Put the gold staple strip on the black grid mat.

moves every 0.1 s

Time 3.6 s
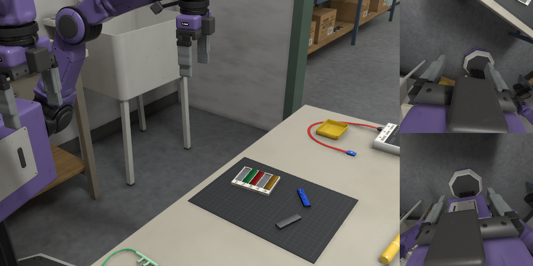C528 R426577411500600500462500408094e355552378 L497580479500600500462500408094e423557503

hold
B504500500
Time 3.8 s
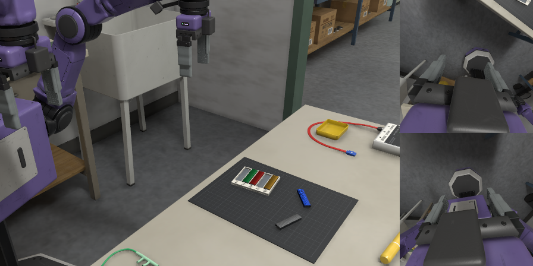C528 R426577411500600500462500408094e355552378 L497580479500600500462500408094e423557503

B514500500
B528500500
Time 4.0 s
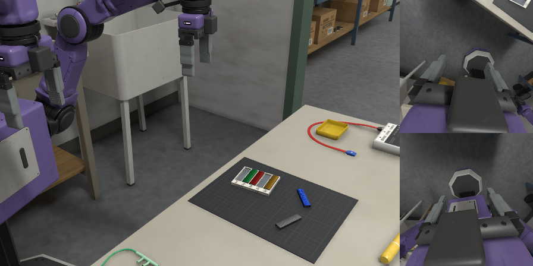C528 R429576410500600500462500408094e357552377 L499579478501600500462500408094e425557502

B541500500
B551500500
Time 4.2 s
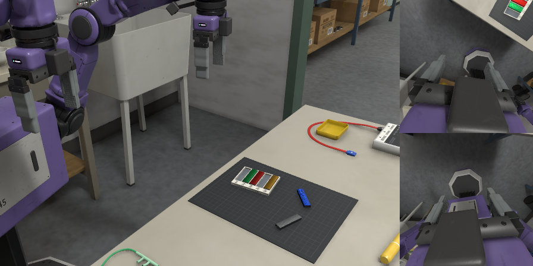C528 R439577406500600500462500408094e365552374 L509579474500600500462500408094e433557499

B558500500
B561500500
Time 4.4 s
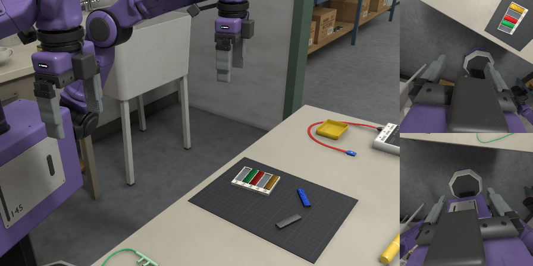C528 R451577401500600500462500408094e377552369 L521580469500600500462500408094e444557495

B561500500
B557500500
